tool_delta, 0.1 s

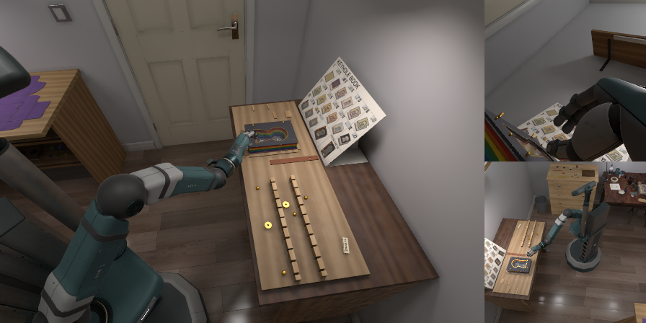R 27 695 678, 52 53 67, 33 -85 41, 19, tips 15 29 125, 24 63 126, 7 64 125. Base. Camera 811, -1 77 63, 100 2 0

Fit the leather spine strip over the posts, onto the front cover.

R500505498500500500499t500500500i500501500m500500500 B500500500
